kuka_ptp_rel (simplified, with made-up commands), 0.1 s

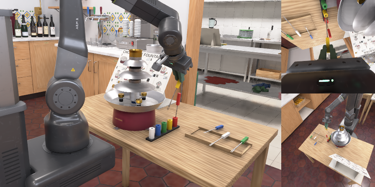R joints 31 12 102 41 44 -51, 453 -179 1001, 61 16 -78, 1 98 21, 10. Torso joints 399. Base. Camera -366 -697 1219, 72 63 -29, 67 -75 3

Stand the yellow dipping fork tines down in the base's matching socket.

PTP_REL {A1 1.71, A2 0.74, A3 2.12, A4 8.53, A5 -1.94, A6 -9.82}
GRIP(0.0)
